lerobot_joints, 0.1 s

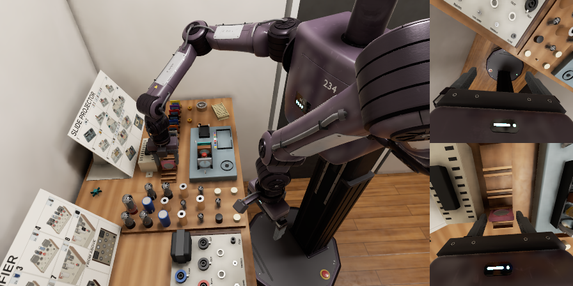R joints 78 54 -105 85 -64 -5 52, 483 -332 60, 0 0 -100, -93 36 0, 66. L joints 136 8 -143 136 -31 8 24, 305 97 197, 0 0 -100, 8 -100 0, 110. Torso joints 836. Base. Camera 540 369 864, -24 -64 -73, -92 40 -4
{"right_j1.pos": 77.9, "right_j2.pos": 54.1, "right_j3.pos": -105.4, "right_j4.pos": 84.7, "right_j5.pos": -64.1, "right_j6.pos": -5.1, "right_j7.pos": 51.7, "right_grip.pos": 60, "left_j1.pos": 136.2, "left_j2.pos": 8.3, "left_j3.pos": -142.6, "left_j4.pos": 136.2, "left_j5.pos": -30.6, "left_j6.pos": 8.2, "left_j7.pos": 24.3, "left_grip.pos": 100, "t1.pos": 836.0, "forward.pos": 0.0, "left.pos": 0.0, "turn_left.pos": 0.0}

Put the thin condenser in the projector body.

{"right_j1.pos": 77.0, "right_j2.pos": 53.7, "right_j3.pos": -105.6, "right_j4.pos": 83.8, "right_j5.pos": -63.0, "right_j6.pos": -5.3, "right_j7.pos": 51.3, "right_grip.pos": 60, "left_j1.pos": 136.2, "left_j2.pos": 8.3, "left_j3.pos": -142.6, "left_j4.pos": 136.3, "left_j5.pos": -30.6, "left_j6.pos": 8.2, "left_j7.pos": 24.3, "left_grip.pos": 100, "t1.pos": 836.1, "forward.pos": 0.0, "left.pos": 0.0, "turn_left.pos": 0.0}
